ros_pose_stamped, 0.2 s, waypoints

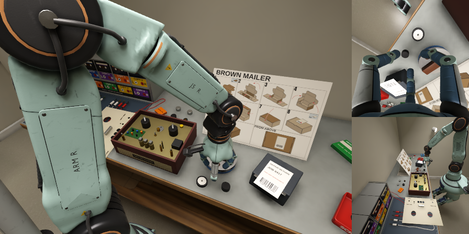R 241 -207 931, -1 -1 -100, 100 7 -1, 51, tips 0 -33 147, 29 16 147, -29 17 146. Base. Camera -108 -242 1454, 69 31 -65, 33 -94 -8
pose: {position: {x: 0.2407, y: -0.2074, z: 0.9306}, orientation: {x: -0.682, y: -0.731, z: 0.005, w: 0.002}}
gripper: {position: 0.0508}
thumb: {thumb_x: 0.0000, thumb_y: -0.0334, thumb_z: 0.1467}
index: {index_x: 0.0292, index_y: 0.0165, index_z: 0.1467}
middle: {middle_x: -0.0287, middle_y: 0.0167, middle_z: 0.1464}
base: {forward: 0.0000, left: 0.0000, turn_left: 0.000}

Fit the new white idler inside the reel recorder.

pose: {position: {x: 0.2404, y: -0.1696, z: 0.9180}, orientation: {x: -0.679, y: -0.734, z: 0.001, w: 0.003}}
gripper: {position: 0.0509}
index: {index_x: 0.0297, index_y: 0.0165, index_z: 0.1467}
middle: {middle_x: -0.0285, middle_y: 0.0165, middle_z: 0.1463}
base: {forward: -0.0001, left: 0.0000, turn_left: 0.000}
